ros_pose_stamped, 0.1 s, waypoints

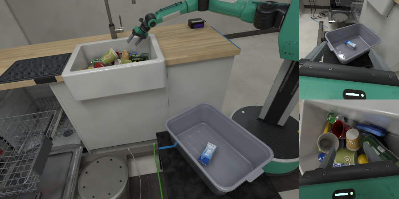R 345 -1016 938, 39 -61 -69, -82 10 -56, 72. L 444 112 918, 47 -79 -39, -87 -49 -5, 110. Camera 1222 -116 1426, -56 -52 -65, -61 79 -10
right_pose: {position: {x: 0.3453, y: -1.0163, z: 0.9380}, orientation: {x: 0.544, y: -0.741, z: 0.393, w: 0.023}}
right_gripper: {position: 0.0720}
left_pose: {position: {x: 0.4438, y: 0.1121, z: 0.9181}, orientation: {x: 0.713, y: -0.433, z: 0.486, w: 0.260}}
left_gripper: {position: 0.1100}

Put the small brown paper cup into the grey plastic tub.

right_pose: {position: {x: 0.3469, y: -1.0198, z: 0.9331}, orientation: {x: 0.544, y: -0.741, z: 0.393, w: 0.023}}
left_pose: {position: {x: 0.4439, y: 0.1118, z: 0.9182}, orientation: {x: 0.713, y: -0.433, z: 0.487, w: 0.260}}
